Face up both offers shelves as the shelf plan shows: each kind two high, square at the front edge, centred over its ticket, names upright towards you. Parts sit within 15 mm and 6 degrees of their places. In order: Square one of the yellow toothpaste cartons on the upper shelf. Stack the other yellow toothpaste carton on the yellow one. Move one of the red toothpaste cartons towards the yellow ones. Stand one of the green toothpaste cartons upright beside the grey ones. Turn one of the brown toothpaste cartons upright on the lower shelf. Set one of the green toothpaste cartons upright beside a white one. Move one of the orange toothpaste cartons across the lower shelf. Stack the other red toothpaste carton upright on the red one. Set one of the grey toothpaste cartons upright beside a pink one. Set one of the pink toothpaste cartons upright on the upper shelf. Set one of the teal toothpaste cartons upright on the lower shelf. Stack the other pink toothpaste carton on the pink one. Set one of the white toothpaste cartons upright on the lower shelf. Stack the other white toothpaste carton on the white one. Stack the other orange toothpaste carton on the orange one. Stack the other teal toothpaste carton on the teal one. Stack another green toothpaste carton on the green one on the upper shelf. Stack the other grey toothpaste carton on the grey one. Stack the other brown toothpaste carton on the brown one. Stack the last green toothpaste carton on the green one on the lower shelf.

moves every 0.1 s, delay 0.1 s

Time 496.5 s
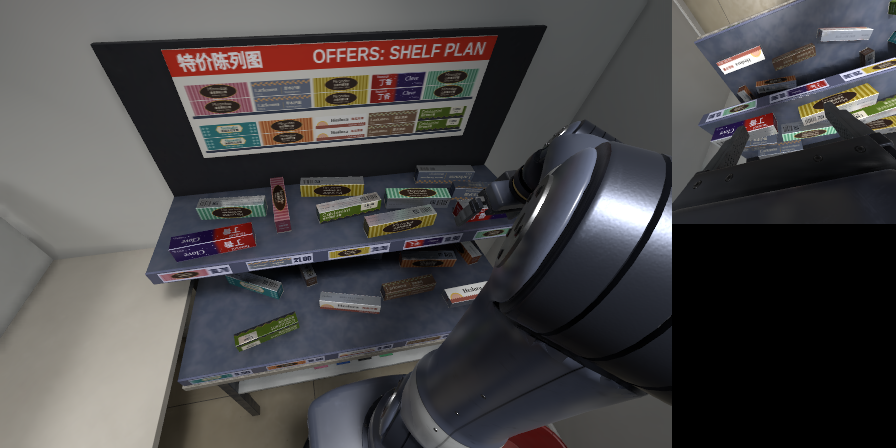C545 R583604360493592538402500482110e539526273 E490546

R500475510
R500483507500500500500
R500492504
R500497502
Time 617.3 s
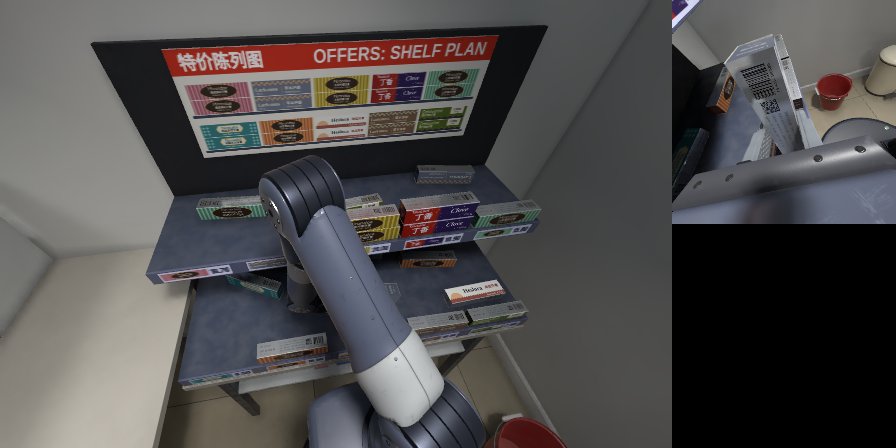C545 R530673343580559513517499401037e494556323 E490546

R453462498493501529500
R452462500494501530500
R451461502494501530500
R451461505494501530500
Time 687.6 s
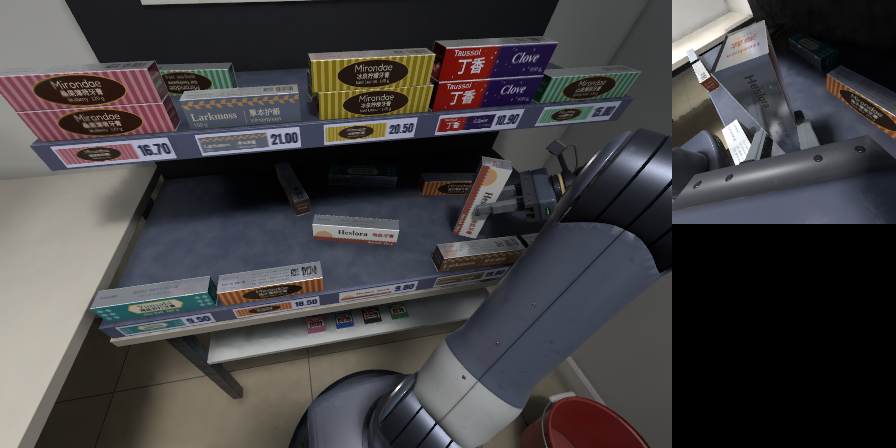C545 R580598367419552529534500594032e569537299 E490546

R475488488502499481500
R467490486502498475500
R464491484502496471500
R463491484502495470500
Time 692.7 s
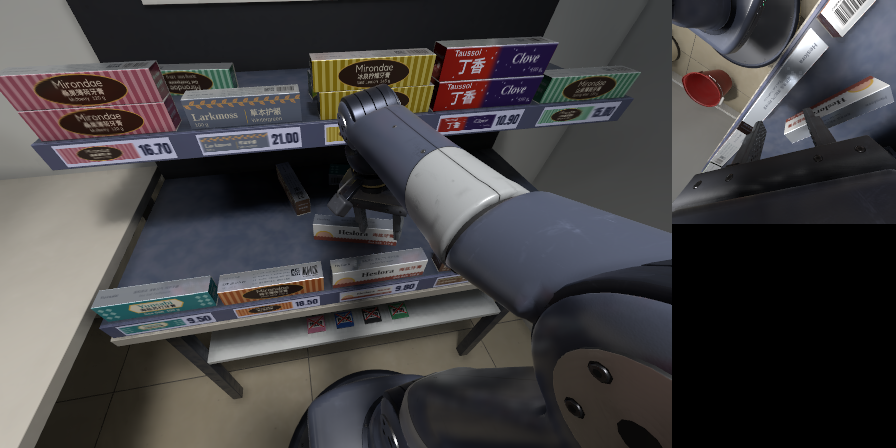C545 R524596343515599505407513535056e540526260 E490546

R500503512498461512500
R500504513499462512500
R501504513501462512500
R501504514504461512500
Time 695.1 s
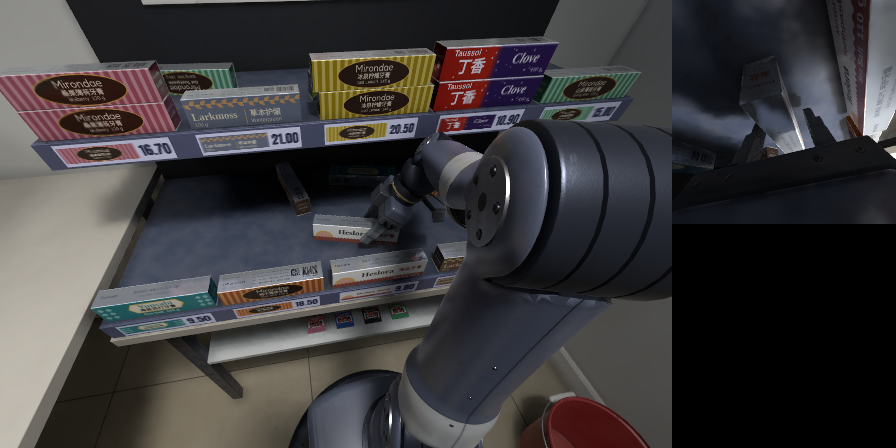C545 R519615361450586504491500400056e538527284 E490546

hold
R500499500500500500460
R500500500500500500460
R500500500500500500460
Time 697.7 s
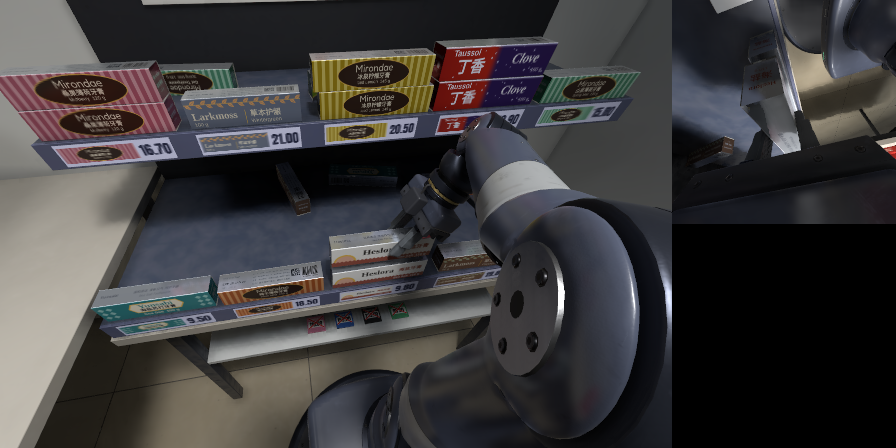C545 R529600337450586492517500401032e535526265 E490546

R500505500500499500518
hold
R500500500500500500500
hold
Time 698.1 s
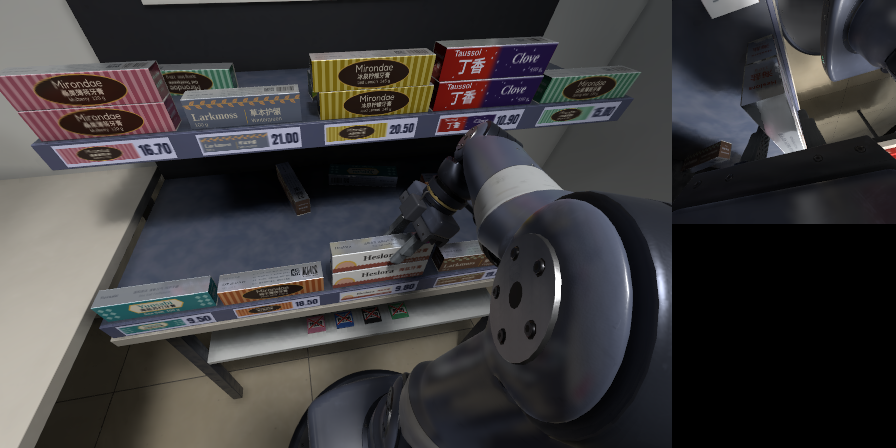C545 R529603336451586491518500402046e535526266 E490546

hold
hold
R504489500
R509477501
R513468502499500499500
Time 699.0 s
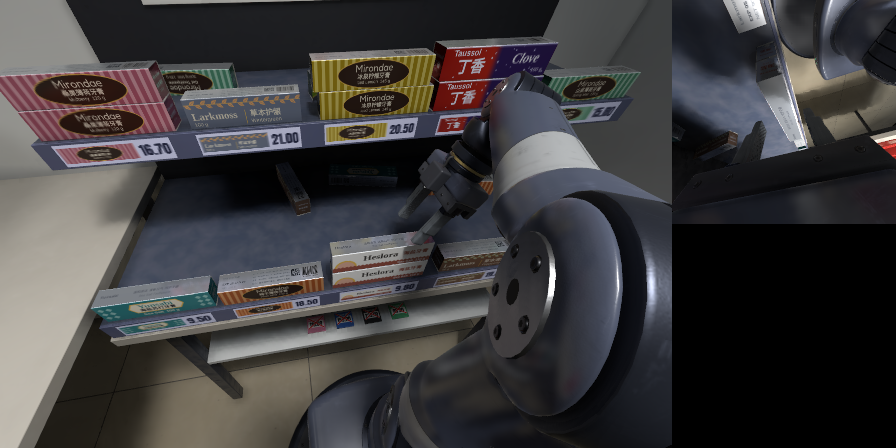C545 R537587338454588489518497402061e535526266 E490546

R554503509500500484500
R558517510503500481500
R560525510506500480500
R554529509506501481500
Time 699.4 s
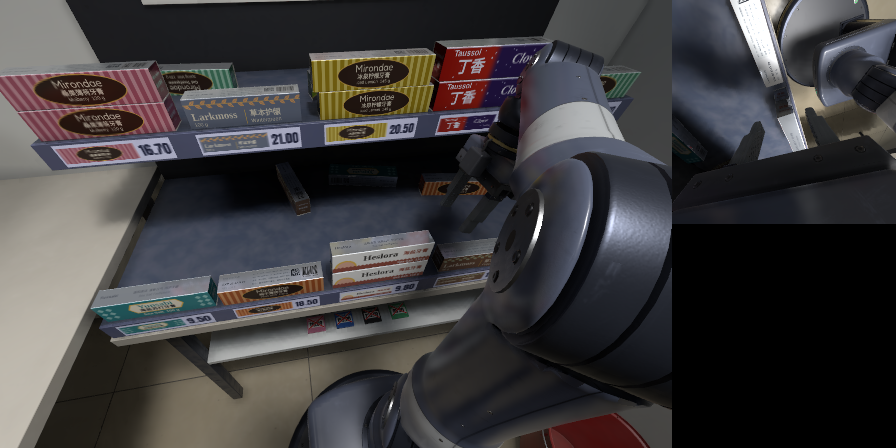C545 R559586342474596490517495402061e538526272 E490546

R545528507506501483500
R530527505505500487500
R515523502503500493500
R506514501501500497500
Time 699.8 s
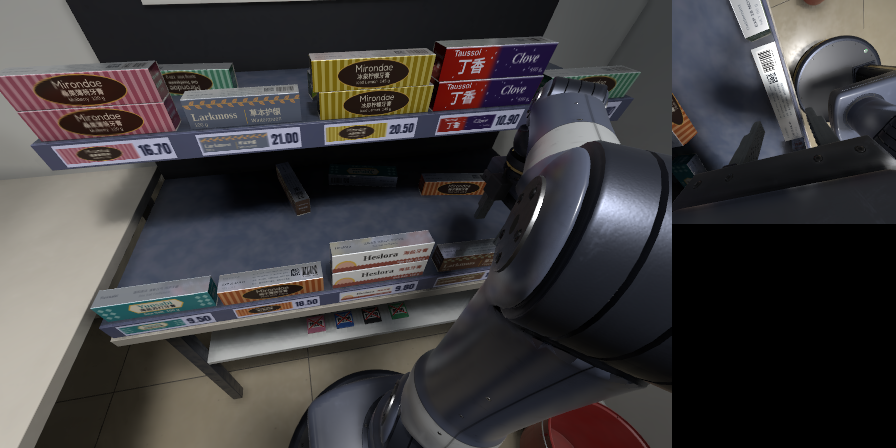C545 R578598345497600499515499401061e539526274 E490546

hold
hold
hold
hold
R499512500
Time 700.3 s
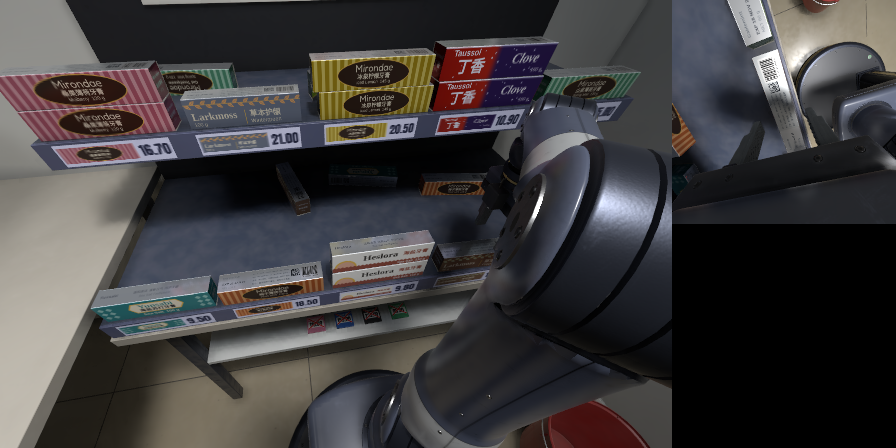C545 R580602346500600500515500401061e539526274 E490546

R499523499
R499528499500501500500
R500527500
R500523500
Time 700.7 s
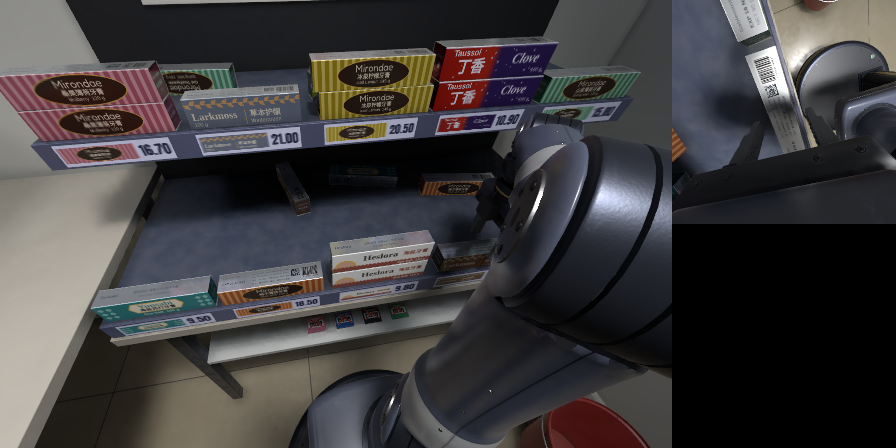C545 R579610345499600500515500401061e540526276 E490546

R500517500
R500509500
hold
hold
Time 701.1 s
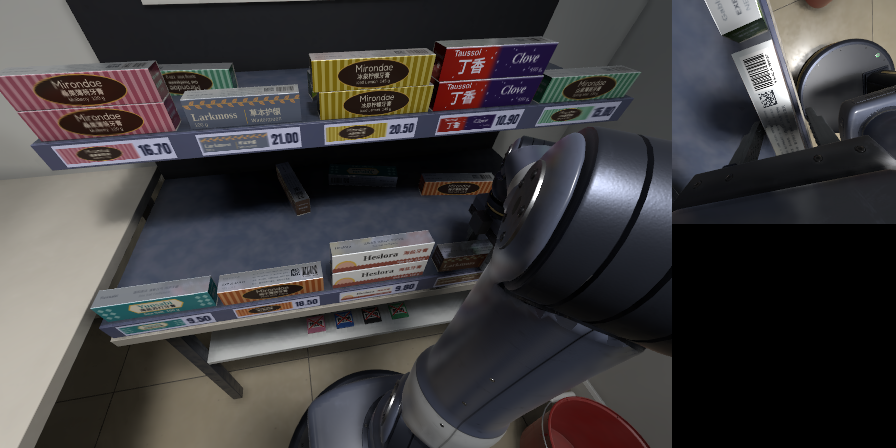C545 R579618345499600499514500401061e541526278 E490546

R500499500500500500460
R500500500500500500460
R500500500500500500460
R500500500500500500460
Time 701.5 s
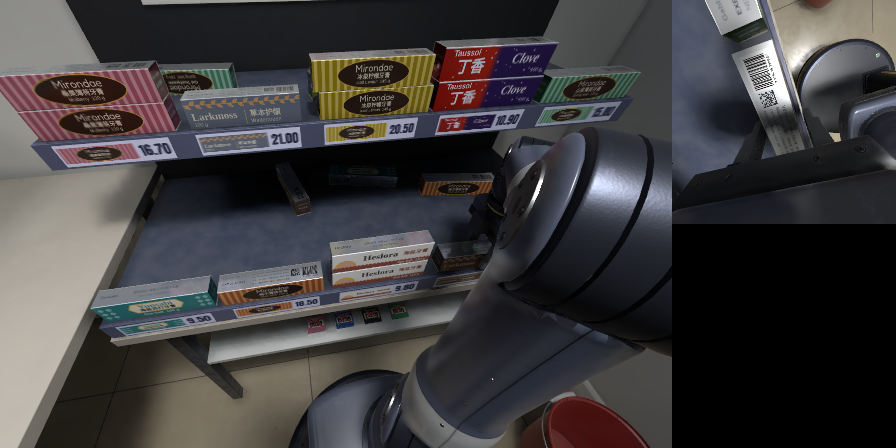C545 R579617345500600500514500401049e541526278 E490546

R500500500500500500460
hold
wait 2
R499490500500499500500
R497482500
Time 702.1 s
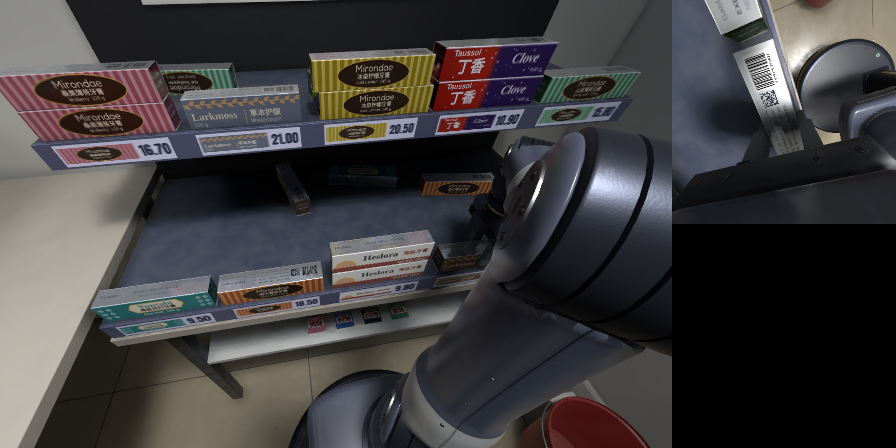C545 R579617345500600500514500401037e541526278 E490546

R494488500500498500500
R493501500500497500500
R496509500
R498511500
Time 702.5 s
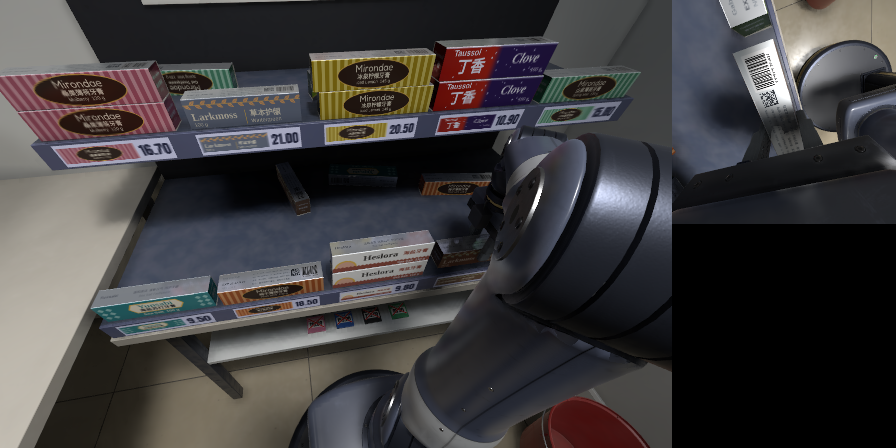C545 R577614346500600500517500402037e540526276 E490546

R500509500
R500505500500500500518
hold
hold
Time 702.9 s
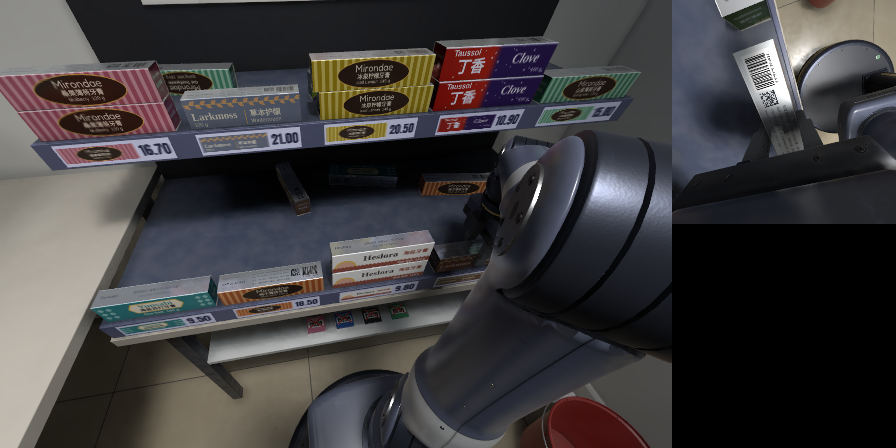C545 R577617346500600500518500402037e540526277 E490546

hold
hold
hold
R501488500500501500500
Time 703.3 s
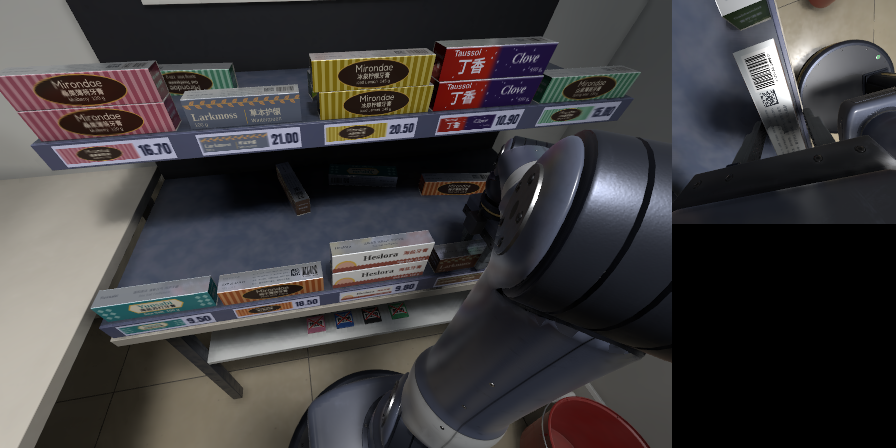C545 R577617346500600500518500402055e540526277 E490546

R501475500501502500500
R503467502505507501500
R506467506509513502505
R508471516512520502500
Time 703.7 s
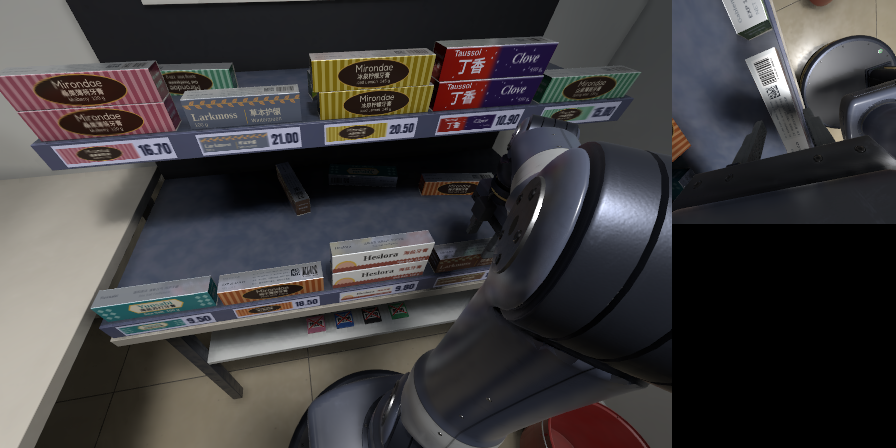C545 R578607346499600505510505401056e539526274 E490546

R508477527515525504500
R508486536518528507500
R508492542520530509500
R507496545520530511500
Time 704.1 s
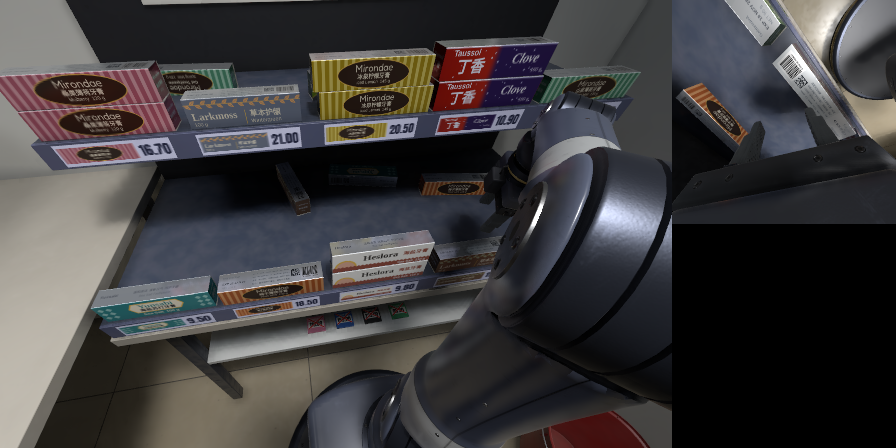C545 R581598359497596529471527408060e538526272 E490546

R506499547521530513500
R506502549522529516500
R506503549521526518500
R505503551521525520500
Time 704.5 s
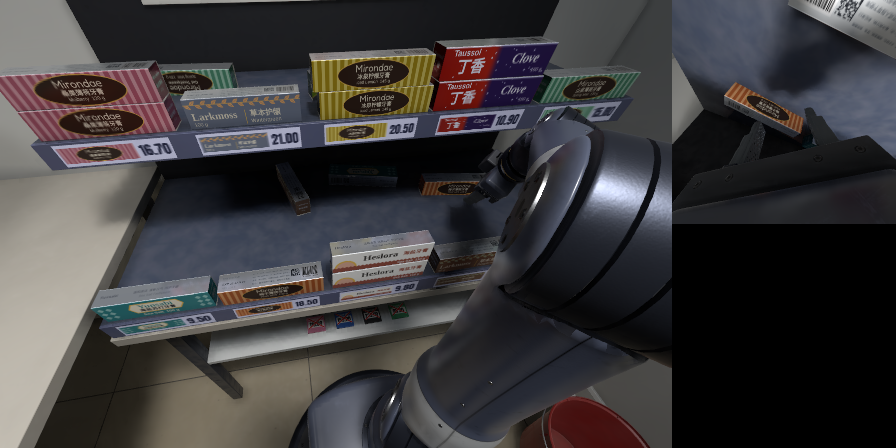C545 R583598377497584554433539437060e541526277 E490546

R505503553521524522500
R505504555520523524500
R504505555518520525500
R503506547515516522500
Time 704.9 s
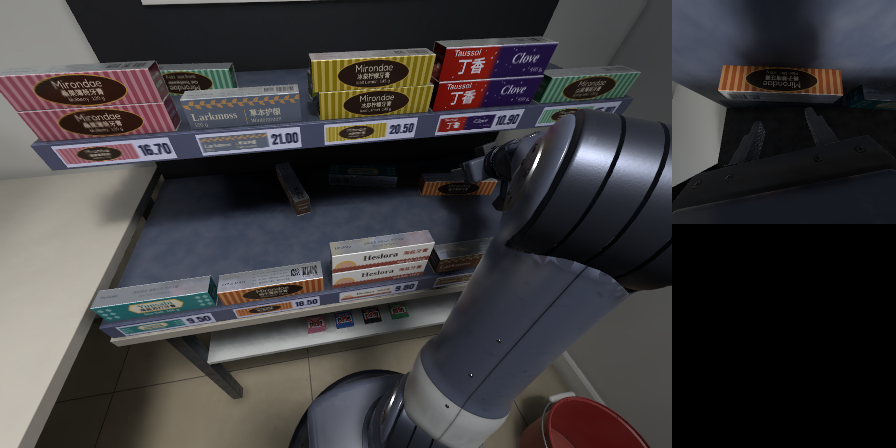C545 R585599403497560580404521481060e548528288 E490546

R503507536512512517500
R501510522507507510500
R500513511504503505500
R500509504
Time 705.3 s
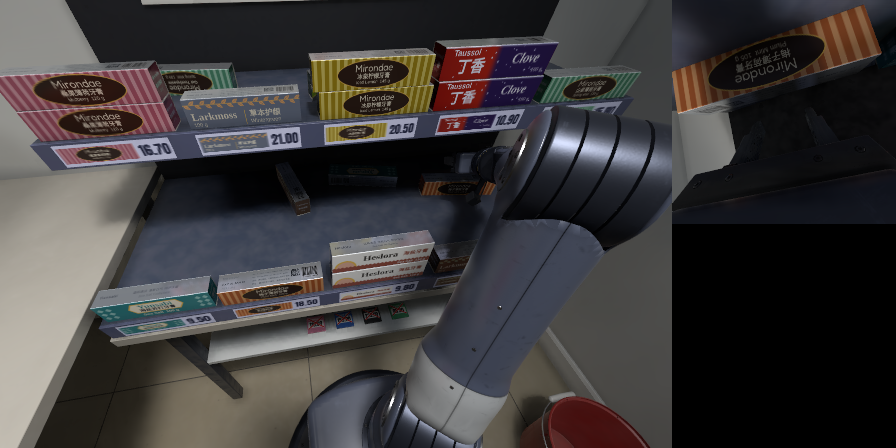C545 R586602416498549587400501497060e553533300 E490546

hold
hold
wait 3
R499499499
hold
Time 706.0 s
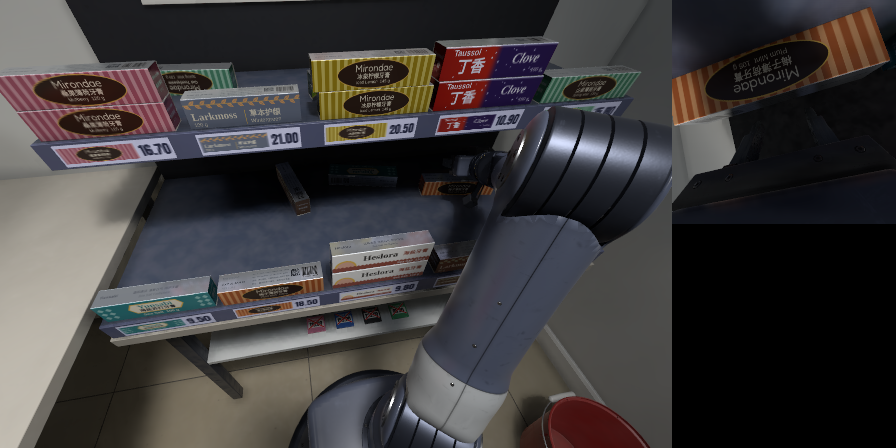C545 R586605418498547588400499498060e554534302 E490546

hold
hold
R499507500
R499514500
R500515500
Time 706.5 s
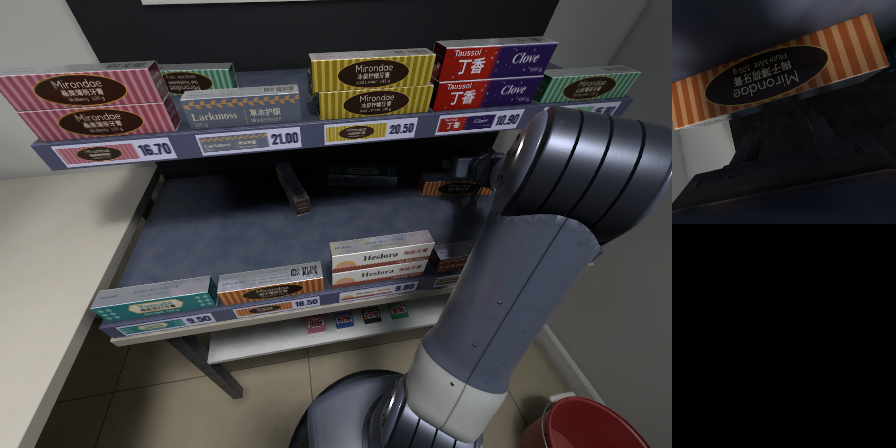C545 R586607418498547588400499498060e554534303 E490546

R500512498499501500500
R501507494497501500500
R501504488493500500500
R502504482489500500500
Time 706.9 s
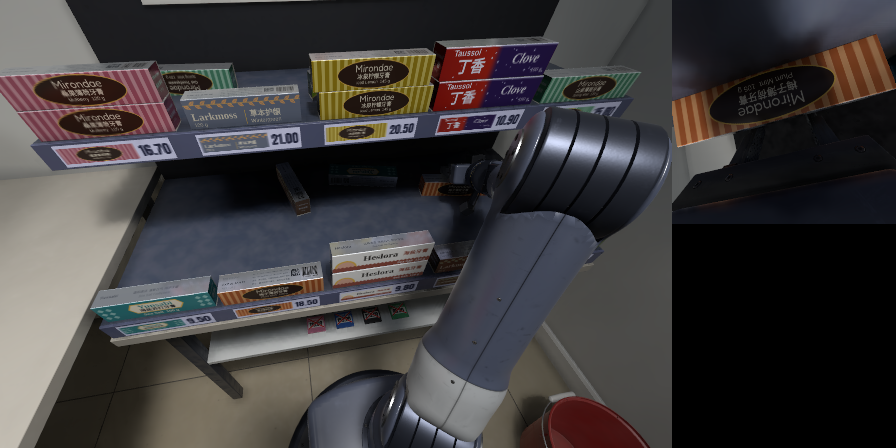C545 R586610416498550587400500498060e555534304 E490546

R504505477487500500500
R505504472484500500500
R506504467481500500500
R507503461477500500500
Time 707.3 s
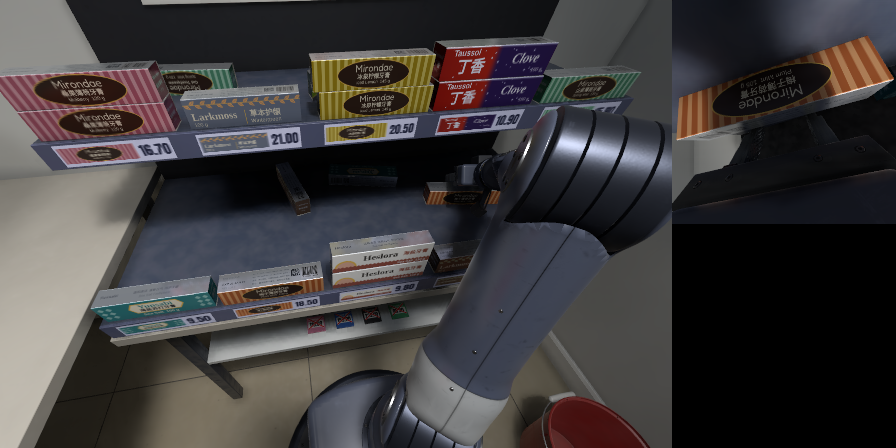C545 R588612406498567574400500498060e553532299 E490546

R508502456474500500500
R509501454473500500500
R509501455473500500500
R508501462477500499500
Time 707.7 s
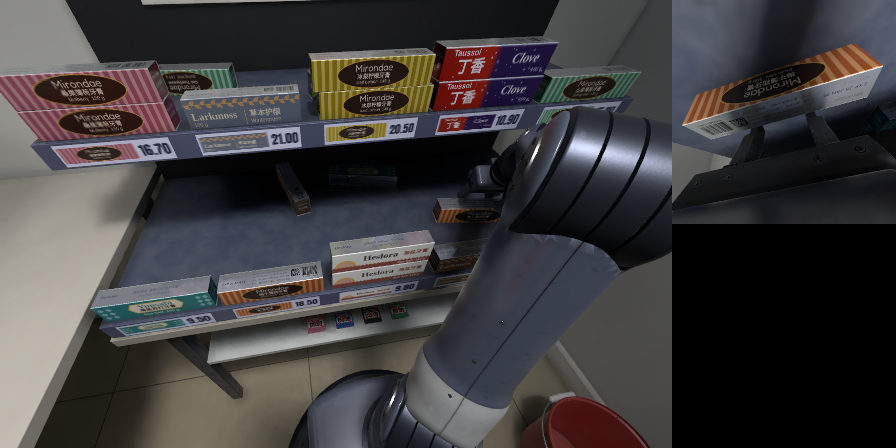C545 R591613387498590544400499498060e551530294 E490546

R506499471483501499500
R502489483490500500500
R500480494
R500486499
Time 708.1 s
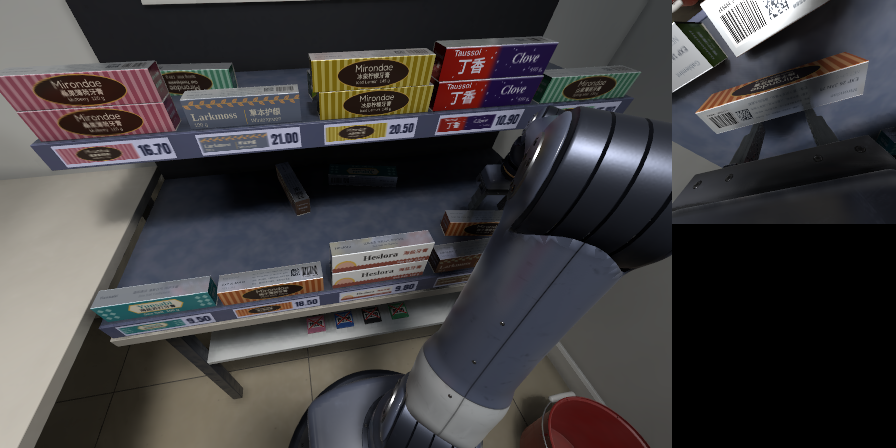C545 R593610377499597524400499498060e551530294 E490546

R500495500
hold
hold
R500493499499496499500
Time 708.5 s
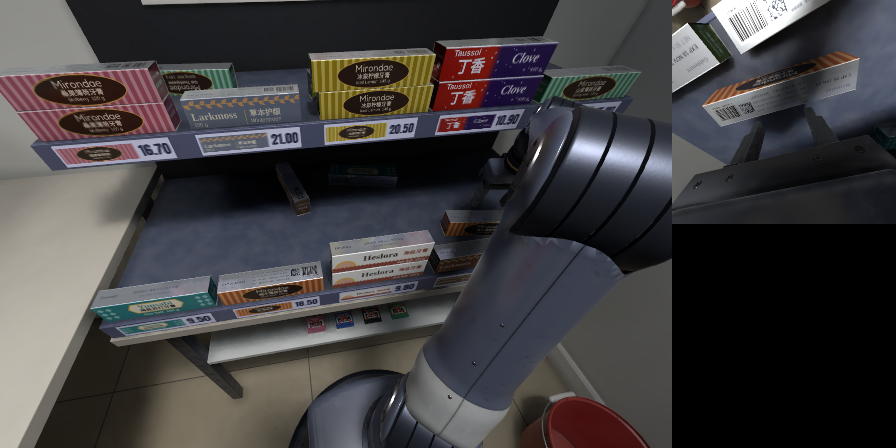C545 R593608377499597524400499498060e551530293 E490546

R500487498498490499503
R500489496497479498500
R500496494496468497500
R500499493495460497500
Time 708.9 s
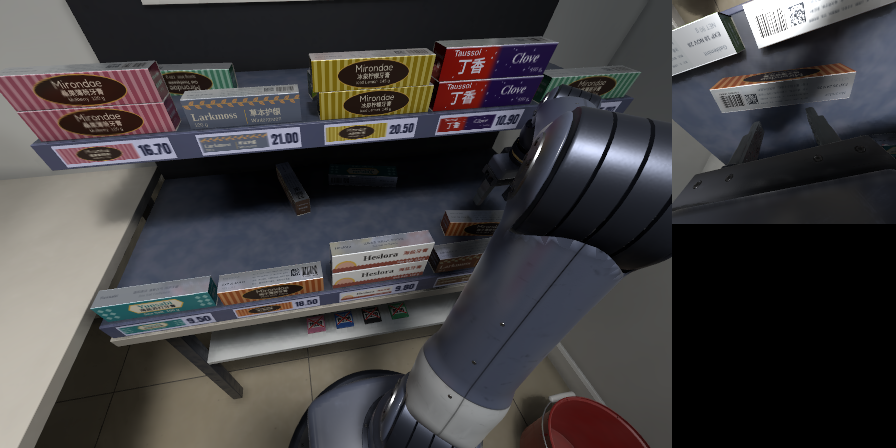C545 R593604376496598520403502475063e551530294 E490546

R501499492495454498500
R501498491496453499500
R500498491498452500500
R500497492499455502500
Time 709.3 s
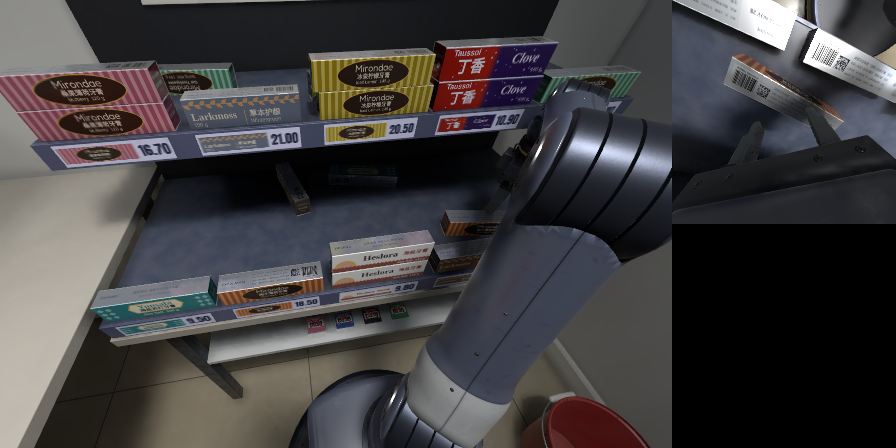C545 R594603372489599509441501419063e554532297 E490546

R500497493499459502500
R500497494500467502500
R500497495501476502500
R500498497501487501500
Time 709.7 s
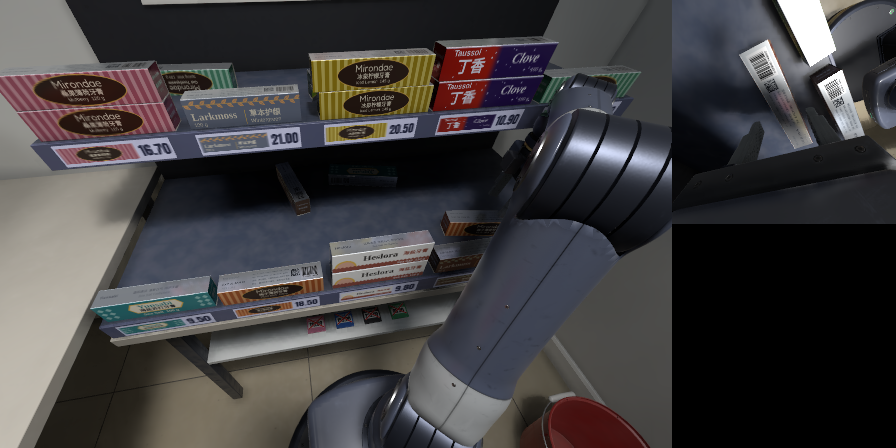C545 R594602369483599500494499400063e557533300 E490546

hold
R500500500500499500500
hold
hold
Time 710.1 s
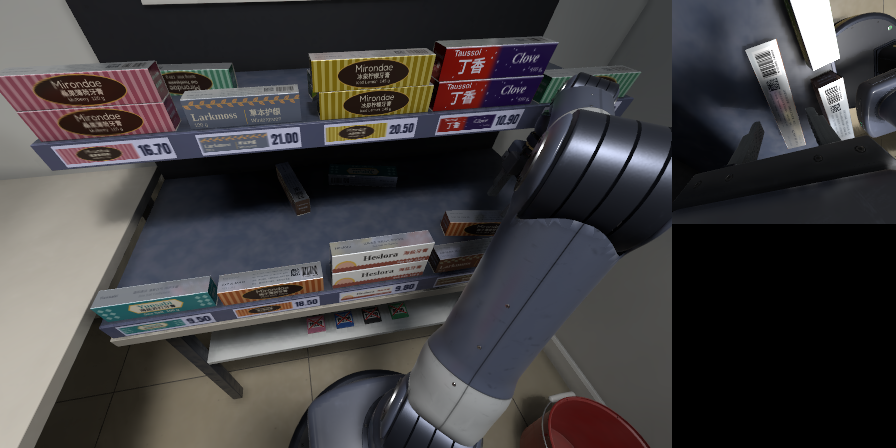C545 R594602369482598500501500400063e557534300 E490546

R498511499
R497522499
R497528499
R497528499
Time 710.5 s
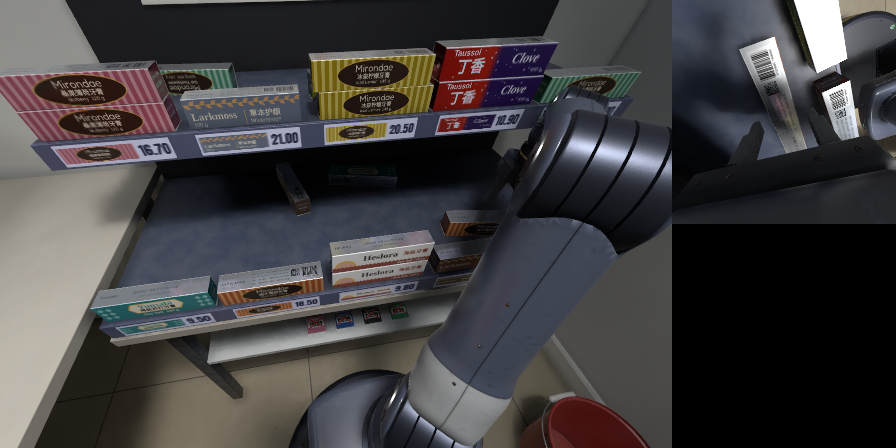C545 R593608369482598500501500400063e557534301 E490546

R497523500
R498516500
R499508499
R500502499
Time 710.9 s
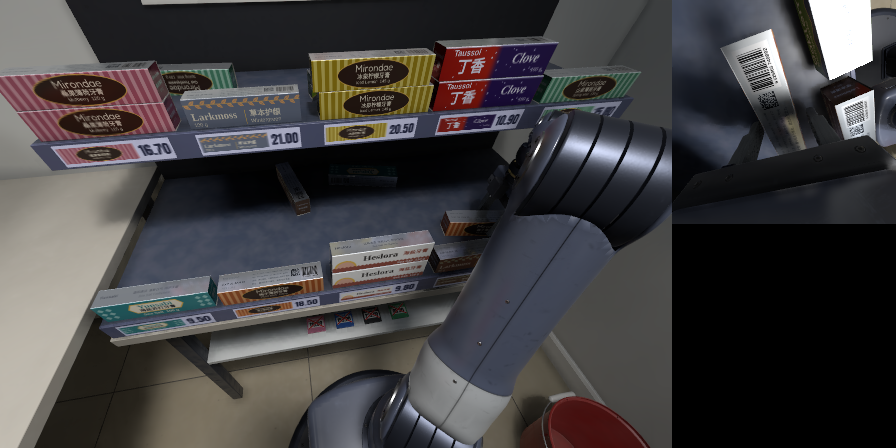C545 R592617369482598500501500400063e558535302 E490546

hold
R500500500500501500460
R500500500500501500460
R500499500500500500460
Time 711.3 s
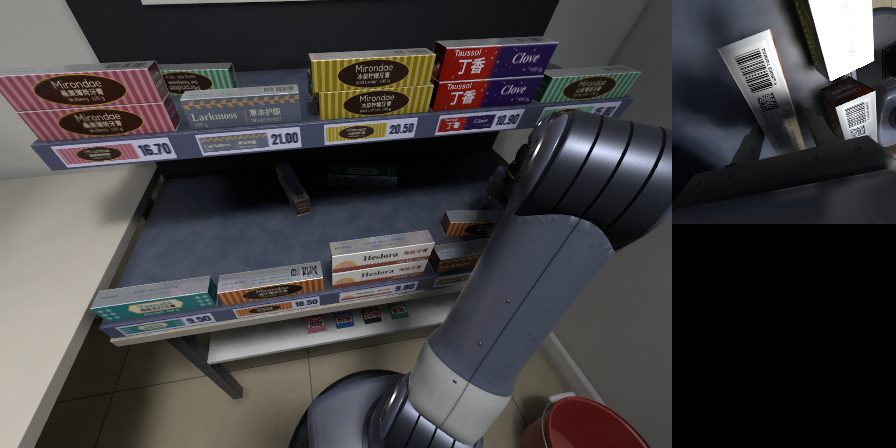C545 R592618369482598500500500400055e558535302 E490546

R500499500500500500460
R499500499500500500460
hold
hold
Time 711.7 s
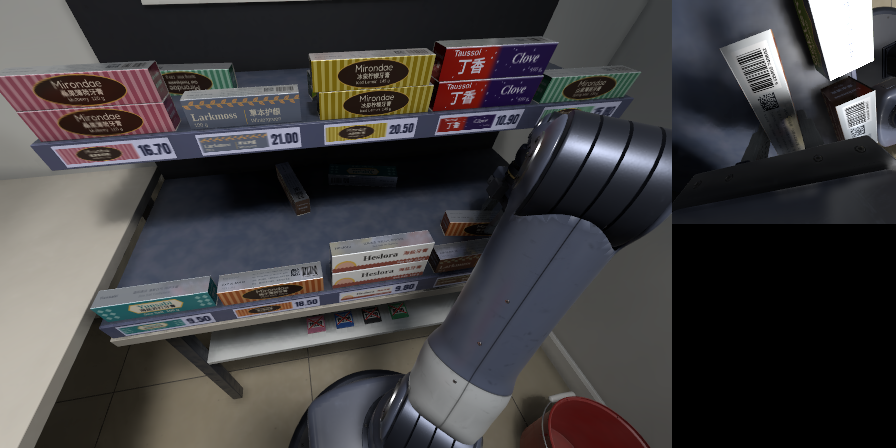C545 R592618369482598500500500400039e558535302 E490546

R500500500
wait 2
R496491498501499500500
R490483496502497499500
R476478491504494498500
R462478486505492498500
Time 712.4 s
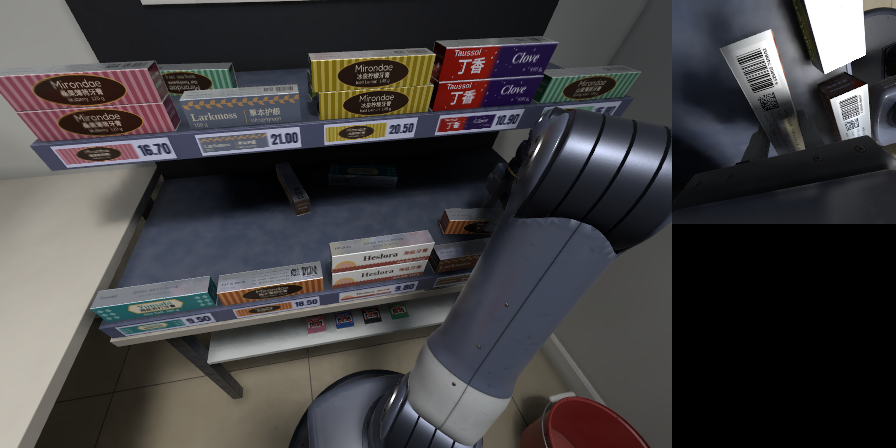C545 R590614368483599501503501400039e556533300 E490546

R451477483506491497500
R446478483506490497500
R442478484506491496500
R441480486504493497500
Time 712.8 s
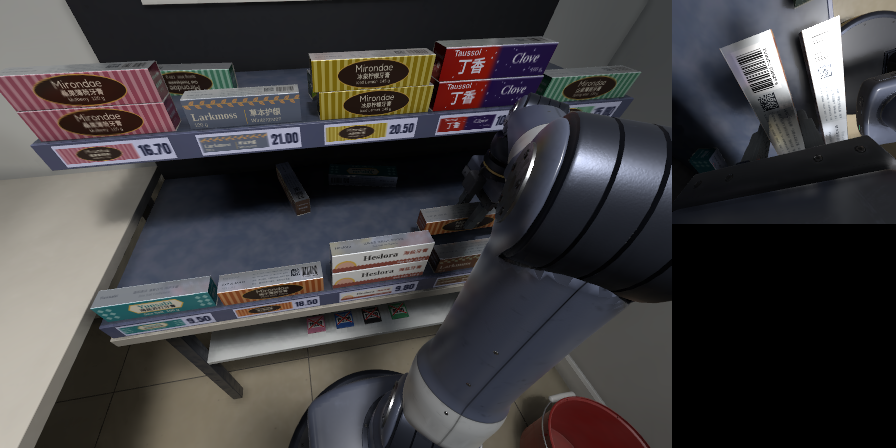C545 R570605361487599507516509402039e543527283 E490546

R440481487503495497500
R440482488502496497500
R439483488502497497500
R438485488501498498500
